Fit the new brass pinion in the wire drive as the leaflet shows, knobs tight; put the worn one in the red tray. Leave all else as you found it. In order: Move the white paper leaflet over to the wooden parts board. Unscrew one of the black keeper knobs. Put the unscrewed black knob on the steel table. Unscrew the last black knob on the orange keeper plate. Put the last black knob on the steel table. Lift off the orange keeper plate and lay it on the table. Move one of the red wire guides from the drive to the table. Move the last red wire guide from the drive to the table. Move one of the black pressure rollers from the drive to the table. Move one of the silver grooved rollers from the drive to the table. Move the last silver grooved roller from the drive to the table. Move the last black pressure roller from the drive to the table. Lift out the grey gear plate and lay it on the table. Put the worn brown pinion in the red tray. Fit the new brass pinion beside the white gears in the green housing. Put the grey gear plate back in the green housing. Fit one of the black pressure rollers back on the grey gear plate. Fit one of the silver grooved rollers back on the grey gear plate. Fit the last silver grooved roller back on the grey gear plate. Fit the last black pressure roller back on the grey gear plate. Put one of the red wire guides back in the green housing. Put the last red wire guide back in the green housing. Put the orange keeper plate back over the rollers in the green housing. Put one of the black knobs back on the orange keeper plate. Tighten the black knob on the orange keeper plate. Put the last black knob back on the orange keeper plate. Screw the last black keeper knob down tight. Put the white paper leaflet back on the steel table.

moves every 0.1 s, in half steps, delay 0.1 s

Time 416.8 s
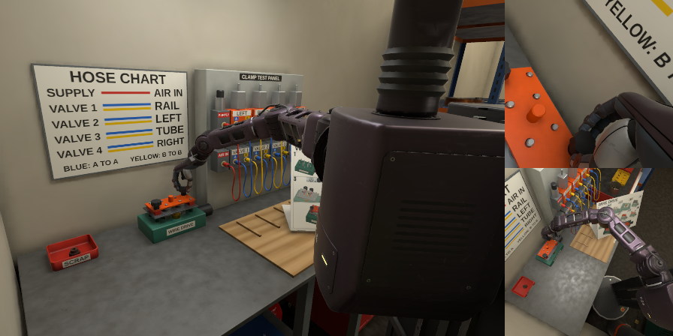C517 R443593481500600500411500546023t513520604i520556605m505556605r492533552l483533547e522527446

R499498498500516500500r500500498l500500498
R500498497500522500500
R500498497500538500500
R500500497500564500500r500501498l500501499
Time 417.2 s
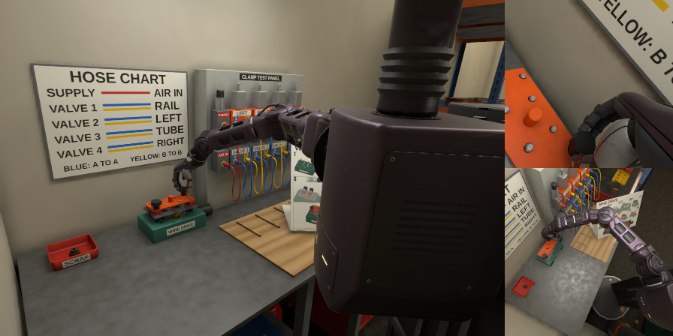C517 R443593481500600500416500555023t512520604i520556605m506556605r492533550l482533545e521526446

R500498497500582500500
R500498497500590500500
R500498497500592500500
R500498497502592499500t505527490r500501499l500501499
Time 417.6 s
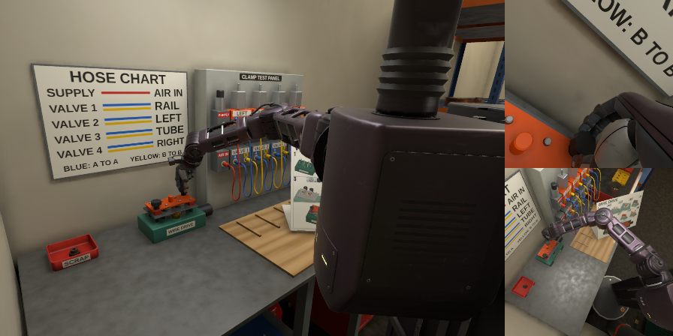C517 R442593481500600500453500588023t511520604i520556605m506557605r492534548l482534544e516526444

R500498497502588499500
R500498497500578500500e424494464
R500498497500568500500
R500498497500564500500
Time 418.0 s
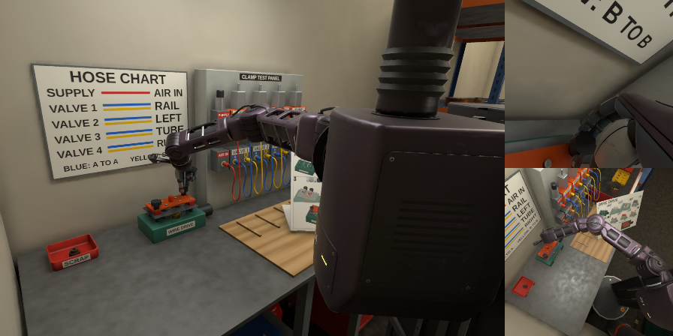C517 R443593481500600500509500600023t511521604i520556605m506557605r492535547l482535543e503526439

R500498497500550500500t507527490r500501500
R500498497500528500500
hold
hold
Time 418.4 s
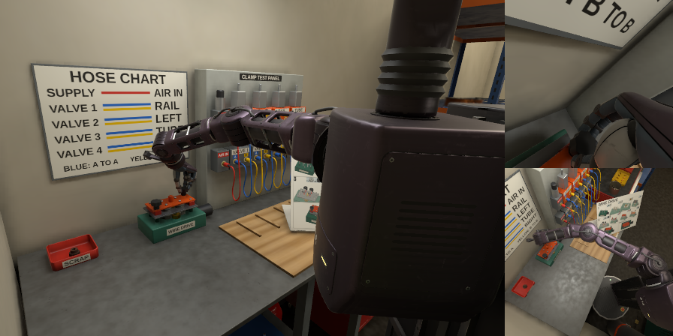C517 R443593481500600500542500591023t511520604i520555605m505557605r492535547l482535543e493528432

hold
R500498497500494500500t503516496i499492498m499492497
R499498496500486500500t500501500i500499500m500499500
R500498497498464501500t500498500i500502500m500502500
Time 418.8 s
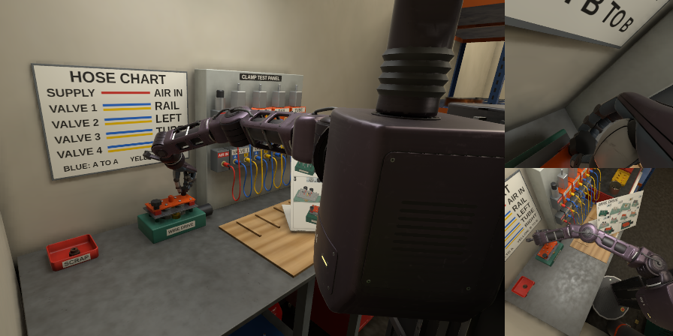C517 R443593481500600501541499591023t512520604i520556605m505557605r492535547l482535543e493528432

R500498497498440501500t500496500i500504500m501504500
R500498497500412500500t500493500i500508500m501507500r500500501l500500501
R502500496500392500500m500507500
R503500498499382498500t500497500i499504500m500504500r500499505l500498504e593494541
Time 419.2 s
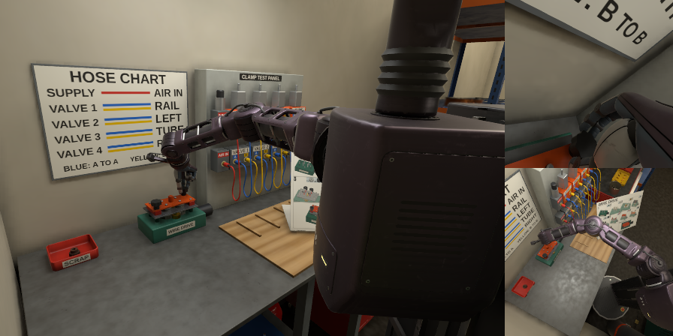C517 R442593481500600500505500600032t512516605i521560606m506561606r492535548l482535543e503526439

R503498498498382501500t501500500r500499504l500499503
R503498498498394501500t501502500l501499505
R503498498498410501500m500499500r500500502
R502498499501422502500t500501500l501499502
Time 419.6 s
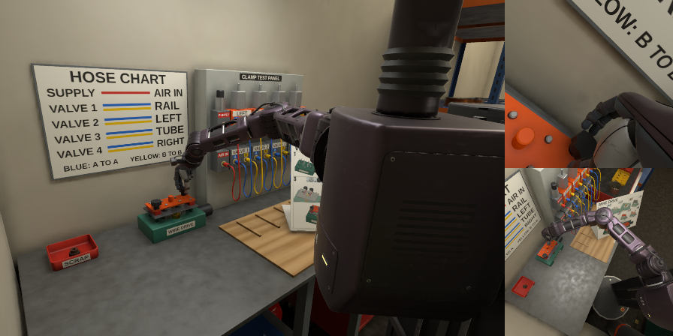C517 R442593481501600500440501580039t512513605i520564606m506565606r492534552l481534546e519526445

R500498500501448502500r500500502l500500501
R500498500500476503500l500500501
Rr500500502l500500501
hold
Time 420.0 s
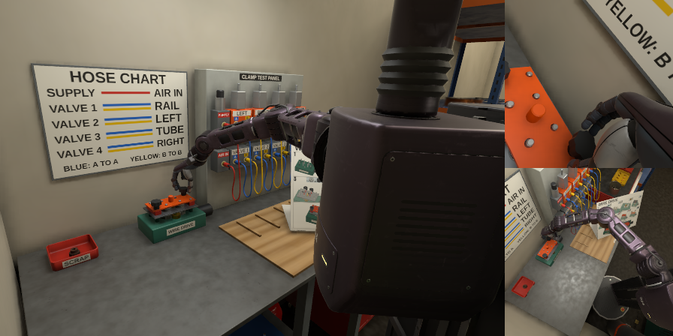C517 R442593481500600500411500546037t513514605i520564606m506564606r492534554l482533549e521527446

hold
Rt500505500i500494500m500494500r500499501
hold
Rt500505500i500494500m500494500
Rt500499500i500493500m500494500
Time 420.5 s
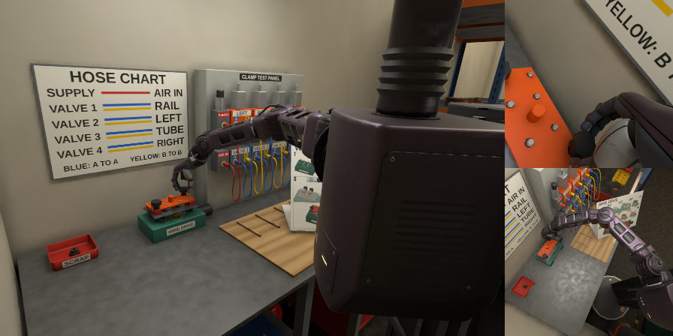C517 R442593481500600500411500545030t513517605i520560606m506560606r492534556l482533550e521527446

Rt500499500i500493500m500494500
Rt500504499i500497499m500498499
Rt501516496i499494497m499495497r500500498l500500499
Rt502526492i499491496m499491495l500500498
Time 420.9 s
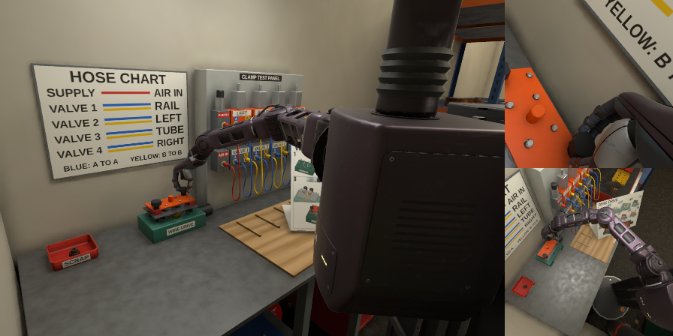C517 R442593481500600500411500545027t513516605i520556606m506556606r492533556l482533550e521527446

R502496496502502499500t503529491i498488496m499488495r500500497
R500496497500504500500t503527491i498487496l501500498
R500496497500506500500r500500498l501500498
R500496497501510502500m500488495r500500498
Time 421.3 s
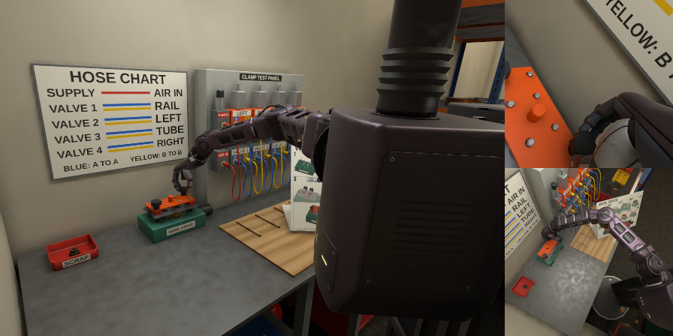C517 R442593481500600500411500546024t512520604i520556605m505556605r492533553l482533548e521527446

R500496497501516502500r500500498l500500498
R500496497500524500500
R500498497500532500500r500500498l500500498
R500498497500544500500
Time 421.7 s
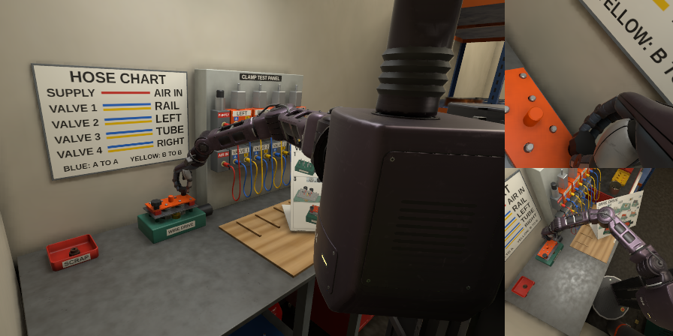C517 R443593481500600500417500555023t512520604i520556605m505556605r492533551l482533546e521526446

R500496497500552500500r499500498l500501498
R500496497500556500500
R500496497500556500500
R500496497500556500500r500501499l500501499
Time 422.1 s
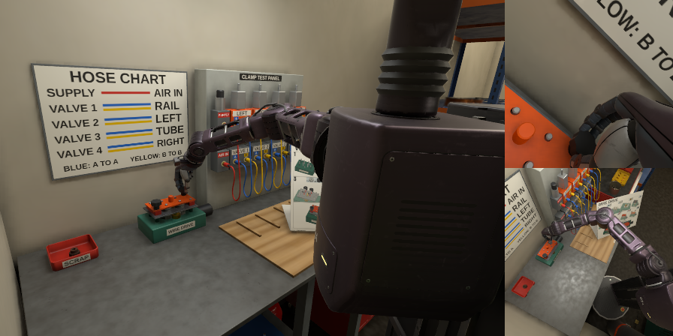C517 R442593481500600500439500579023t512520604i520556605m505556605r492533549l482534544e519526445

R500496497502558499500
R500496497502558499500
R500496497500556500500e452496483
R500496497500556500500r500501499
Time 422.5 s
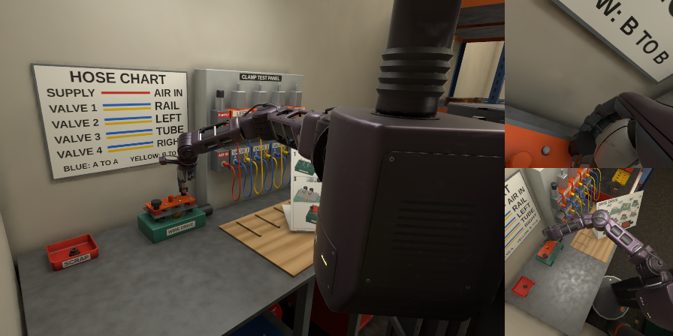C517 R442593481500600500473500596023t511520604i520556605m505556605r492534548l482535543e512526443

R500496497500556500500
R502498496500558500500
R502496496500558500500e445506469
R502496496500556500500t507526491m500487495r500501500
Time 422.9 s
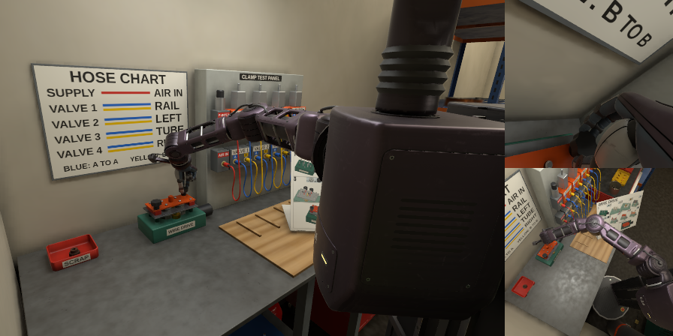C517 R442593481500600500511500599023t510520604i520556605m505557605r492535547l482535543e502527439

R500496497502556499500
R503498498500556497500
R502496496500548500500t509526491m499486494
hold
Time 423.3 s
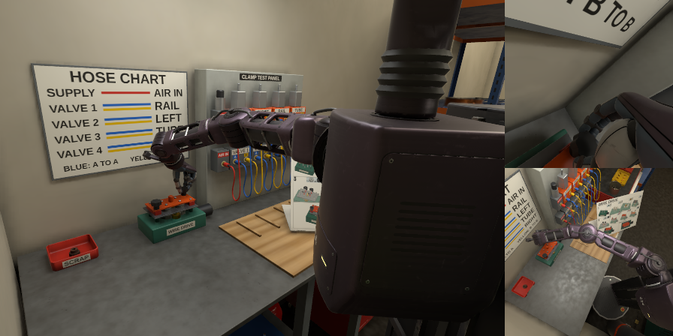C517 R442593482500600500547500588023t509520604i520555605m506557605r492536547l482535543e490530430

hold
R504496495500502500500t511526491i498487496
hold
R502496496
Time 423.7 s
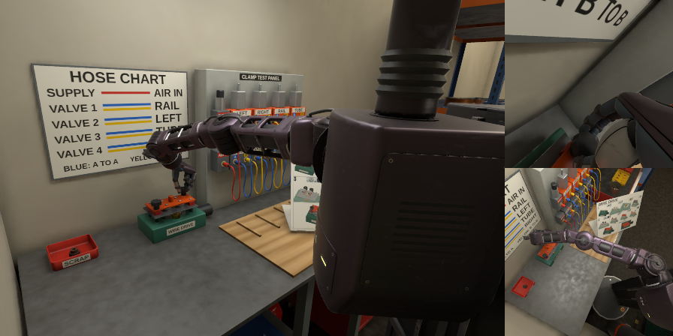C517 R442593482500600500557500582024t509520604i520555605m506558605r492536547l482535543e486532426

hold
hold
R502496496500494500500t509521493i498489497m499488495
R502496496500486500500t503508498i499496499m499495498e519480518
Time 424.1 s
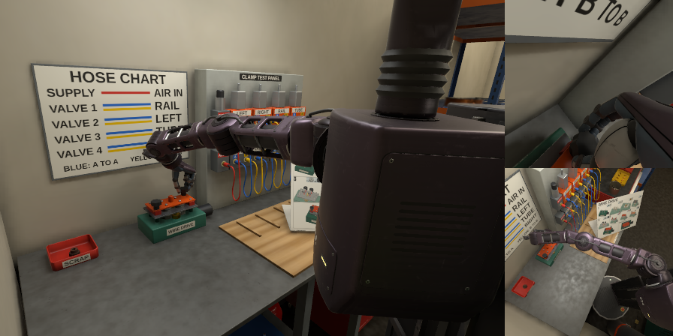C517 R442593482500600500557500582023t510520604i520555605m506558605r492536547l482535543e485533426

R502496496500464500500t500499500i500501500m500501500
R502496496500442500500t499497500i500503500m500503500
R503498498500420500500t499495500i500504500m501505500
R505500496498406501500t500493500i500507500m500507500r500499503l500498502
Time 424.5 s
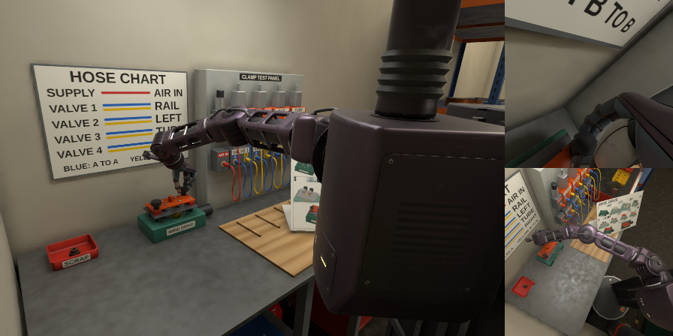C517 R442593481501600500537500593027t511518604i520558605m506559606r492536547l482535543e493527433

R504498495498398501500t501496500m500505500l500498504
R502496496498398501500m499502500r500497504l500498505
R502498499498396501500t501501500i500501500r500499505l500500502
R502498499501398502500t501501500m500499500l501500501
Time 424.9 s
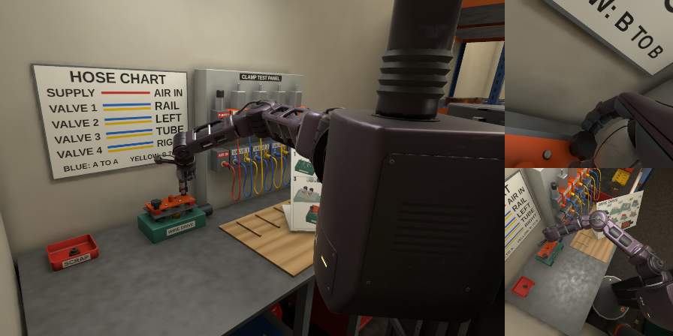C517 R442593481501600500472500596039t511513604i520564606m506565606r492534550l482533546e511524442

R503498500501404502500l501500501
R503498500498414501500r500500502l501499502
R503498500498432501500l500500501
R500498500501464502500l500500501
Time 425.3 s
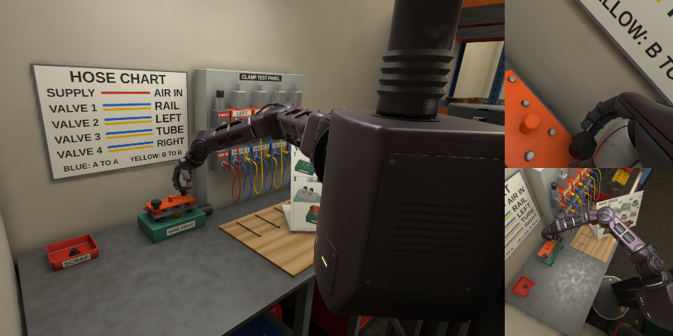C517 R443593481501600500420501559038t512514604i520564606m506565606r492534554l482532548e521526446

R500498500501488502500l500500501
Rl500500501
hold
Rt500504500i500495500m500495500
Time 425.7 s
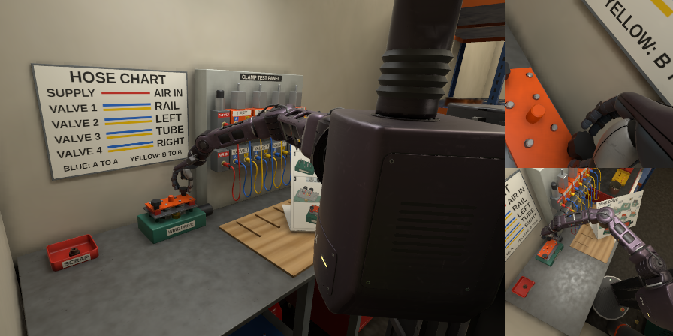C517 R442593481500600500411500546037t512514604i520564606m506564606r492533555l482532549e521527446

Rt500505500i500494500m500494500
R502498496i500494500
Rt500501500i500494500m500494500
Rt500498500i500494500m500494500
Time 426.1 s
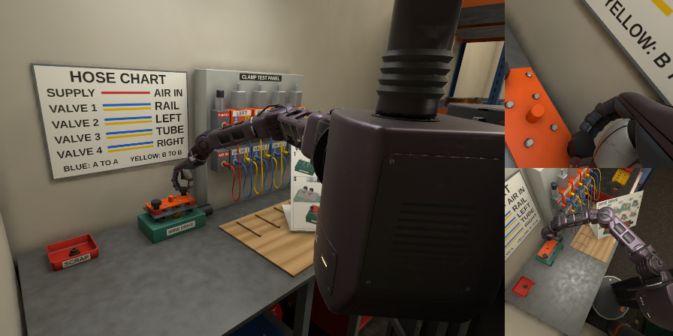C517 R442593481500600500411500546029t512517604i520559606m506559606r492533555l482532550e521527446

Ri500499500m500494500
Rt501509499i499495499m499496498
Rt502520496i498491497m499492496r500500498l500501498
Rt503528491i498486495m499488494l501500498
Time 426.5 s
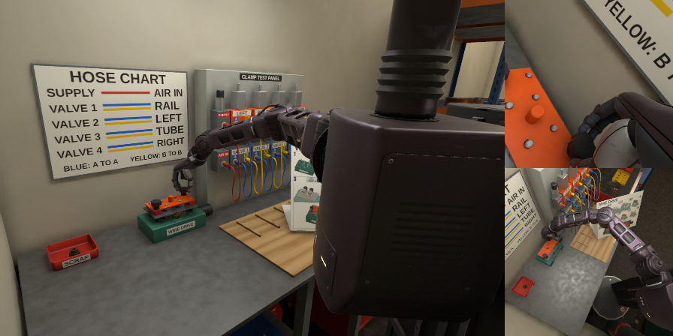C517 R442593481500600500411500546027t512516604i520556606m506556606r492533555l482532550e521527446

Rr500500497
R500498497500504500500t503527491i498485495m500485494l501500498
R500498497500508500500t503526491r500500498
R500498497501514502500r500500498l500500498
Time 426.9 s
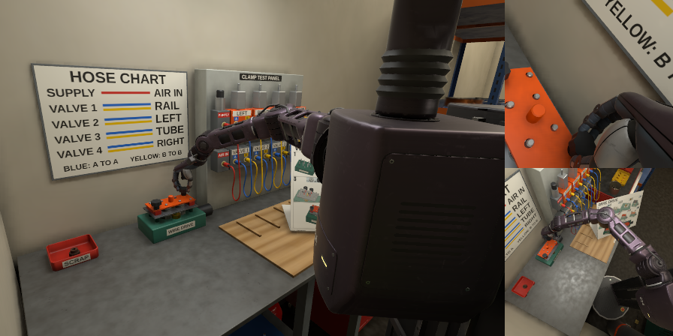C517 R442593481500600500411500546023t512520604i521555605m505556605r492533553l483533547e521527446

R502498496501520502500m499486494r500500498l500500498
R503498498500528500500
R502498496499538498500t506526491r500500498l500501498
R502498496500548500500
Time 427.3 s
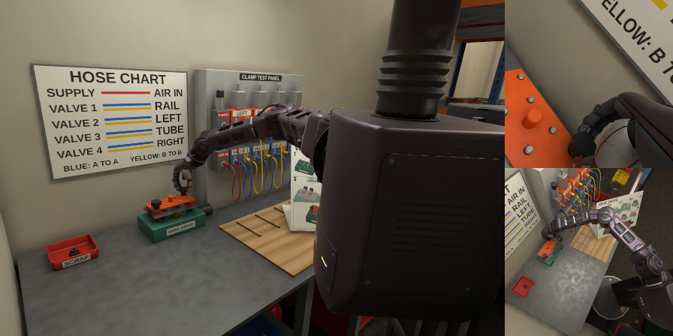C517 R442593481500600500418500557023t509520604i521555605m506556605r492533551l483533545e521526446

R502498499500556500500
R503498498502558499500t510526491m499484493r499501499l500501499
R503498498502558499500
R503498498500556500500
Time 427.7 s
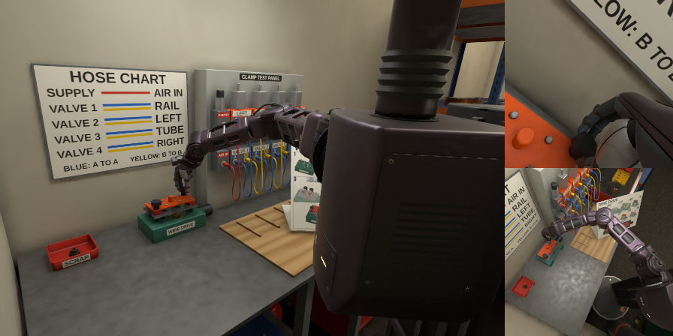C517 R442593481500600500442500582022t506520604i521554605m506557606r492533549l482534544e518526445

R503498498500544500500t513526491r500501499l500501499
R503498498500530500500
R505498496500522500500t516527491r500501499
R505498496500522500500
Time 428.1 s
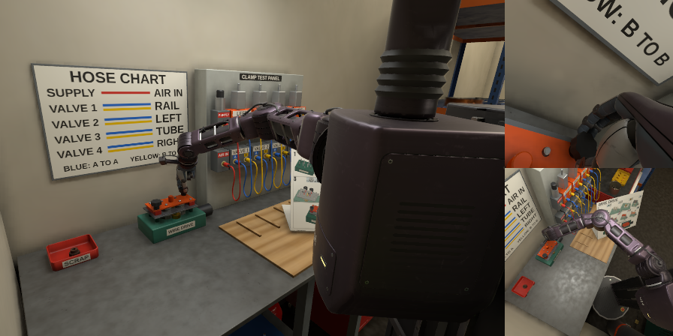C517 R442593481500600500467500594022t506520604i521553605m507557606r492534548l482535543e513526443

R503498498500498500500
Rt517527490m497483493r500501499
hold
R502498496500500500500t517527490
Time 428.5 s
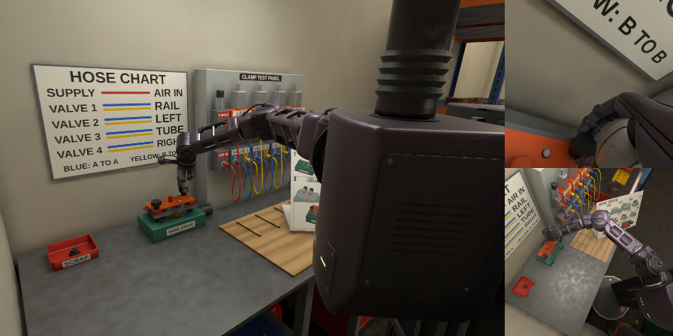C517 R442593481500600500471500596022t507520604i521554605m507557606r492535547l482535542e512526443

hold
Rt513521493i497489496m499488495
Rt504507499i499496499m500496499
Rt498499500i500501500m500501500
Rt499497500i500503500m500503500
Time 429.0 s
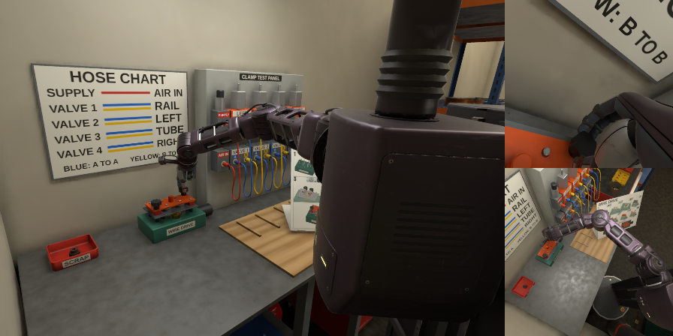C517 R442593481500600500470500595024t509519604i522554605m505557606r492536547l482535542e513526443

R502498499t499495500i500505500m500504500
Rt502490500i500513500m500510499r500499503l500498502
Rt503493500i499511500m500508499l500498505
Rt504497500i498507500r500498506l500499503
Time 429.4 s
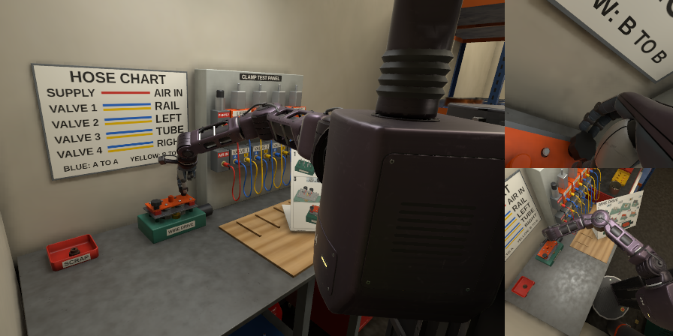C517 R442593481500600500471500596038t509513604i522563606m505564605r492535548l482534543e512526443

Rm500501500l500499505
Ri499499500
R500496497r500500502l501499503
R502482496r500500502
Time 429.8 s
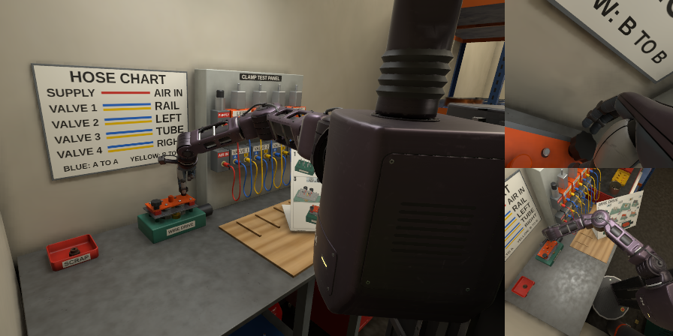C517 R442593481500600500471500596043t512512604i520567605m505567605r492534553l482533549e512526443

R501464494l501500501
R500446487500494500500r500500502
R497434472500488500500
R493428448500480500500
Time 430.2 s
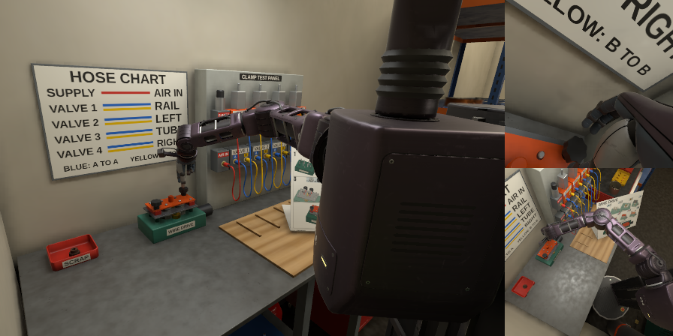C517 R442585480500600500468500595043t512512604i520566605m505567605r492534555l483533550e514524444

R487430422500476500500
R482434406500470500500
R480438400500468500500
R482442399499466498500e502480499
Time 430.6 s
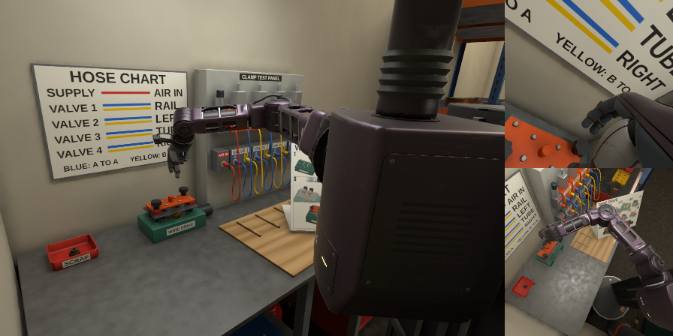C517 R439572465499600501452499588043t512512604i520566605m505567605r492534556l483533550e519522445

R481442397499464498500
R480442396499462498500
R481442397500464500500
R481440397500464500500
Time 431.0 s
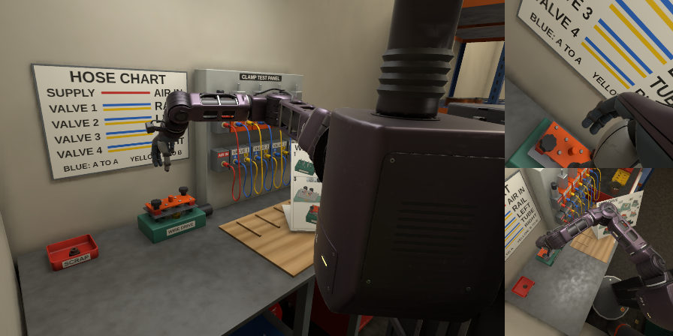C517 R436562448500600501435499576043t512512604i520566605m505567605r492534556l483533550e519518445

R481440397500466500500e475460486
R483444403499470498500e475448483
R486448414497476500500e476446481
R488456427499480498500e478454481
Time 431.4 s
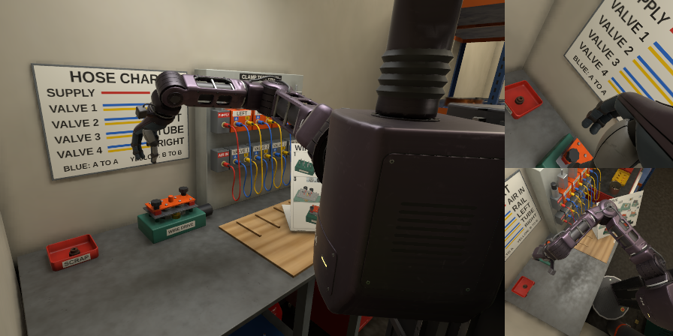C517 R432549426499600501418499558043t512512604i520566605m505567605r492534556l483533550e514511442

R489464438500484500500e481462482
R493474453500490500500e486470485
R495482466500494500500
R498488481
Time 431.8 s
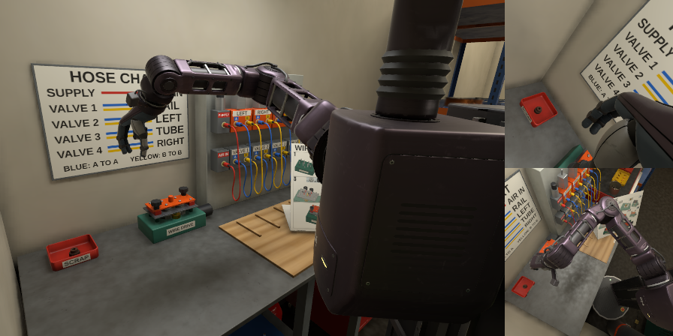C517 R430543415500600501413499549043t512512604i520566605m505567605r492534556l483533550e510503438

hold
R500498497
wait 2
B499499498
B496498490
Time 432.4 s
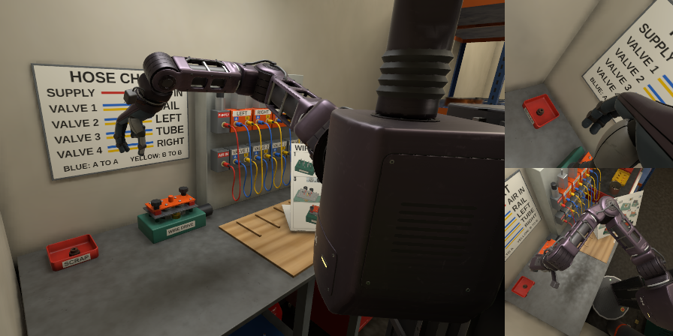C517 R430542414500600500413499549043t512512604i520566605m505567605r492534556l483533550e509502438

B493496480
B489493469
B484491459
B480489449
